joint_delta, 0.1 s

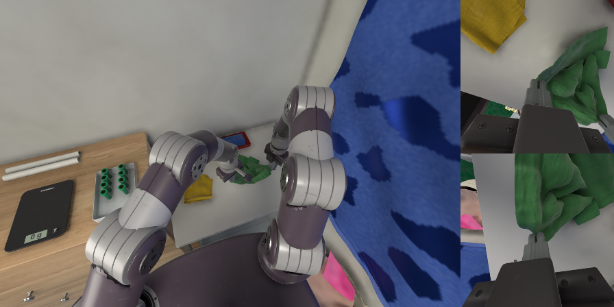R joints 28 28 36 89 0 27 -136, 403 -373 116, 0 0 -100, 95 30 0, 2. L joints -46 49 13 81 0 28 67, 408 -175 118, 11 -12 -99, 35 -93 15, 2. Torso joints 741. Base. Head -20 52. Camera 13 -28 832, 58 -21 -79, -34 -94 0

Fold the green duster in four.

R503444502547500513567501 L505446510546501476499498 B500500500
